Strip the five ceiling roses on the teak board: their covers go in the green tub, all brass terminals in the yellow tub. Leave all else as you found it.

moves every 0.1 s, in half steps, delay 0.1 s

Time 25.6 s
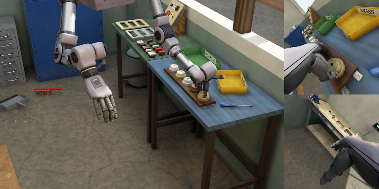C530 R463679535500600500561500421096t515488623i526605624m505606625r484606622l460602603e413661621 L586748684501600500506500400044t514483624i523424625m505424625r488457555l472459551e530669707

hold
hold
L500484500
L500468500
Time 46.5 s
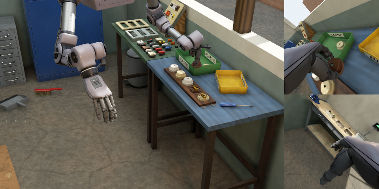C530 R462679535500600500561500421096t515488623i526605624m505606625r484606622l460602603e413661621 L585732756500600500479500402044t515483624i523424625m505424625r488457556l472460551e521669784

L519498619
L518502615
L516520607
L513540591
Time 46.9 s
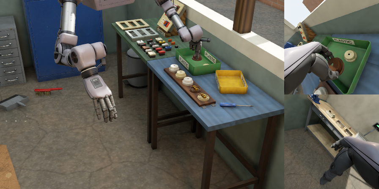C530 R463679535500600500561500421096t515488623i526605624m505606625r484606622l460602603e413661621 L589733781500600500479500402044t516483624i523423625m505424625r488457556l472460551e532647806

L508564553
L502576520
L498572498t501478496
L497554496
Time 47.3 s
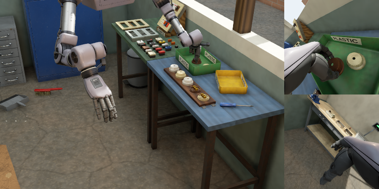C530 R462679535500600500561500421096t515488623i526605624m505606625r484606622l460602603e413661621 L590747791499600500479499402044t516483624i523423625m505424625r488457556l472460551e530649805

L500538498
L499524496
L500512498
hold
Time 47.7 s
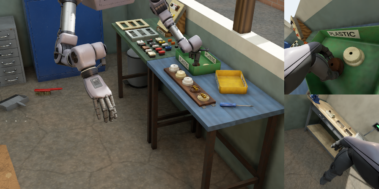C530 R462679535500600500561500421096t515488623i526605624m505606625r484606622l460602603e413661621 L590754791499600500479500402044t515483624i523423625m505424625r488457556l472460551e526658798

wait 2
Lt502483497i499509499m500506499
Lt501494500i500503500m500502500
Lt500501500i500499500m500500499
L500500500500498500500m500499500
Li500499500
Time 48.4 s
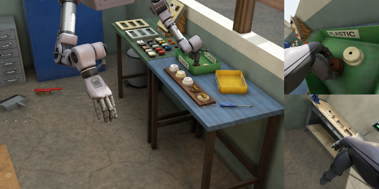C530 R462679535500600500561500421096t515488623i526605624m505606625r484606622l460602603e413661621 L590754791500600500479500402046t515484625i523422625m505423625r488457556l472460551e526658797

L500498500t500501500i500499500m500499500
L500486500t500503500i500497500m500497500
L500472500t500507500i501494500m500493500r500501503l500501502
L502454502r500503506l501502505
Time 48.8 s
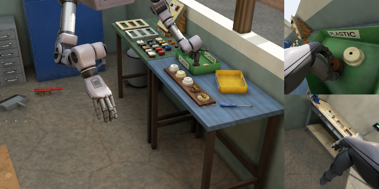C530 R462679535500600500561500421096t515488623i526605624m505606625r484606622l460602603e413661621 L590753791500600500480500402050t515486625i523420625m505421625r488457556l472460551e526657798

L502440500500504500500r500503507l501503505
L498430488500526500500t500501500r500502506l500502505
L491430473500552500500r500500504l500500504
L484454456500578500500l500500503
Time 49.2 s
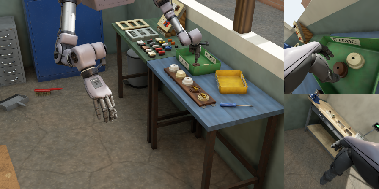C530 R463679535500600500561500421096t515488623i526605624m505606625r484606622l460602603e413661621 L590739789500600500467500406061t515492625i524415625m505415625r489460564l473463557e530642811

L479480441500594500500
L474496430498602500500r500500501
L474502426498606500500
L472502416500608500500
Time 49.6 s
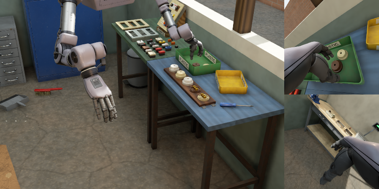C530 R462679535500600500561500421096t515488623i526605624m505606625r484606622l460602603e413661621 L585734776500600500414500448061t515491625i524415625m505415625r489460566l473463559e521638816

L466504407500606500500
L465504401498604500500
L465504401498604500500
L472502416498590500500
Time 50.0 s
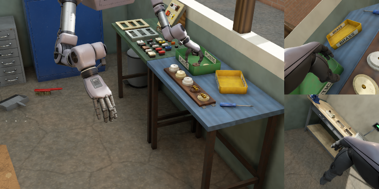C530 R462679535500600500561500421096t515488623i526605624m505606625r484606622l460602603e413661621 L578735756500600501403499524061t515491625i524415625m505415625r489460566l473463559e516639816

L476502427498576500500
L482502436498568500500
L484504446498568500500
L488504458498570500500
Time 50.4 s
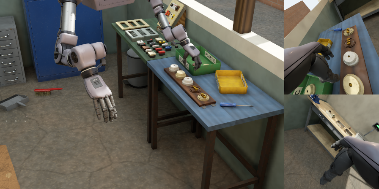C530 R462679535500600500561500421096t515488623i526605624m505606625r484606622l460602603e413661621 L574735743500600501426499568061t515491625i524415625m505415625r489460566l473463559e516642814

L489504465500570500500
L492506471500570500500
L493508475500576502500
L494508477500578502500
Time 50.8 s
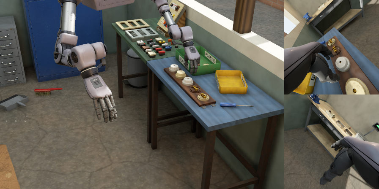C530 R462679535500600500561500421096t515488623i526605624m505606625r484606622l460602603e414661621 L571736735501600501470500595061t515491625i524415625m505415625r489460566l473463559e526642812

L494510481500582502500
L495516483500588502500
L497520486500596502500
L499522492500600502500
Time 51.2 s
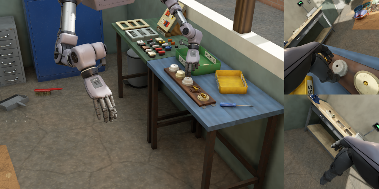C530 R462679535500600500561500421096t515488623i526605624m505606625r484606622l460602603e414661621 L570739730501600501530499595061t515491625i524415625m505415625r489460566l473463559e539644805

L500526498500604502500
L500526500502604502500
L500522500502606502500
L500520500502608502500
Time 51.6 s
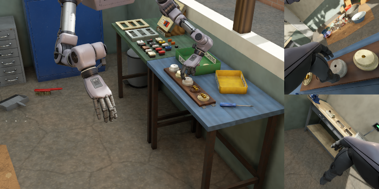C530 R463679535500600500561500421096t515488623i526605624m505606625r484606622l460602603e414661621 L569744729501600499587500549061t515491625i524415625m505415625r489460566l473463559e540660788

L500518502504588501500
L500518502504558499500
L501514504504532499500
L500506502504512499500
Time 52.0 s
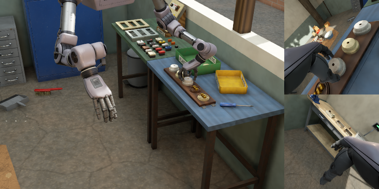C530 R462679535500600500561500421096t515488623i526605624m505606625r484606622l460602603e413661621 L569748729499600498599500488061t515491625i524415625m505415625r489460566l473463559e535671768

hold
hold
hold
hold
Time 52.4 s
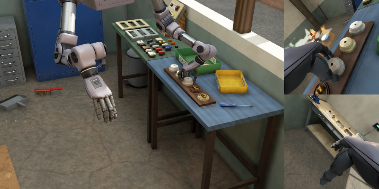C530 R462679535500600500561500421096t515488623i526605624m505606625r484606622l460602603e413661621 L569749729500600500598500482061t515491625i524415625m505415625r489460566l473463559e534672766

Lt500498500i500502500m500502500
Lt500496500i500505500m500505500
Lt500496500
Lt500496500i500505500m500505500
Lt500496500i500505500m500505500
Lt500496500i500505500m500505500
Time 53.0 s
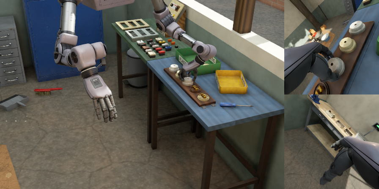C530 R462679535500600500561500421096t515488623i526605624m505606625r484606622l460602603e413661621 L569749729500600500598500482052t515487625i523420625m505420625r489460566l473463559e534672766

Lt500496500i500500499m500500501
Lt500498500i500501500m500501500
Lt501485498i499508499m500508498r500500498l500500499
Lt502473494i499515498m500514496r500500497l500500497
L500500500500486500500t503467490i499518496m500517494r500500497
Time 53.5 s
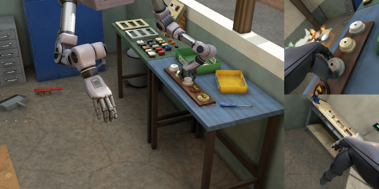C530 R462679535500600500561500421096t515488623i526605624m505606625r484606622l460602603e413661621 L569749729500600500598500482045t515483625i523423625m505423625r489460565l473463559e534672766

L502500500500444500500r500500497l500500497
L500500500500406500500t505466490i498519496m500519494r500500497l500500498
L502500498500390500500r500500497l500500498
L502500498500388500500t508466490r500500497l500499498
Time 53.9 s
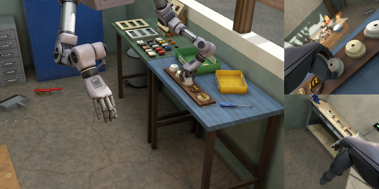C530 R462680535500600500561500421096t515488623i526605624m505606625r484606622l460602603e413661621 L569749730500600501596500528043t511482624i523424625m505424625r489460561l473463555e537668775

L502500500500384498500
L502500502498386498500m500517495r500499497l500499498
L500500502498384498500
L500502502500390498500
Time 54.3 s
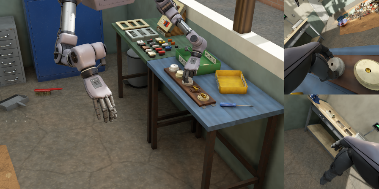C530 R462679535500600500561500421096t515488623i526605624m505606625r484606622l460602603e413661621 L569749729499600501542500591043t515482624i523424625m505425625r488459557l473462553e536656795

L500502502500400498500t503466490r500499499l500499499
L500502502500408498500
L500502502500412498500
L500502500502414498500
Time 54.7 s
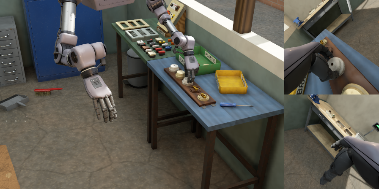C530 R462679535500600500561500421096t515488623i526605624m505606625r484606622l460602603e413661621 L569749729499600500471499596043t516483624i523424625m505425625r488458556l472461551e521655802

L500502500502414498500
L500502500502414498500
L502502500502414498500
L502502500502410498500
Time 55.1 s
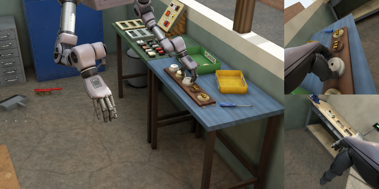C530 R462679535500600500561500421096t515488623i526605624m505606625r484606622l460602603e413661621 L569749729499600500420499560043t515483624i523424625m505425625r488458556l472461551e502662796

L502502500502398498500
L502502500504390499500
L502502498504386499500
L502502500502388500500
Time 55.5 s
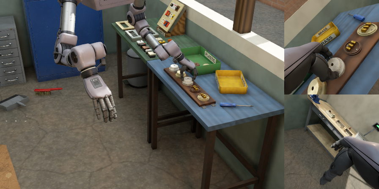C530 R462679535500600500561500421096t515488623i526605624m505606625r484606622l460602603e413661621 L569749729499600499401499488043t515483624i523425625m505426625r488458556l472461551e491669782

L502502500502386500500
L502502500502386502500
L502502500502388502500
L502502500502386502500
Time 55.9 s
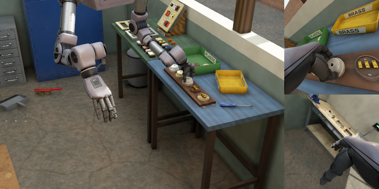C530 R462679535500600500561500421096t515488623i526605624m505606625r484606622l460602603e413661621 L569749729500600499443499418043t514484624i523425625m505426625r488458556l472461551e494677764

L502502498502386502500
L502502500502406502500
L502502500502454502500
L502502500500486502500
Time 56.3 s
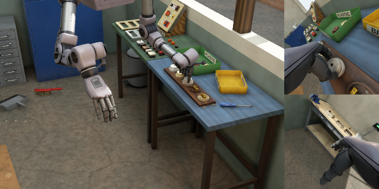C530 R462679535500600500561500421096t515488623i526605624m505606625r484606622l460602603e413661621 L569749729501600500512500401043t513483624i523425625m505425625r488458556l472461551e510680752

Lt507464490r500499500l500499499
hold
L500500500
hold
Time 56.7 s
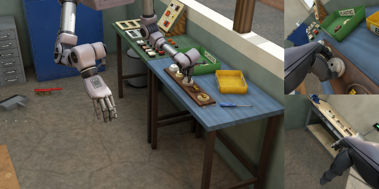C530 R462679535500600500561500421096t515488623i526605624m505606625r484606622l460602603e413661621 L569749729500600500513500401043t514483624i523425625m505425625r488457556l472460551e510679752

L502500500
hold
L500500500
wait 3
L502502500t504472493i499513497m500512496
L504502499500502500500t501490499i500505499m500504499
Lt500501500i500499500m500499500
L502502500500502500500
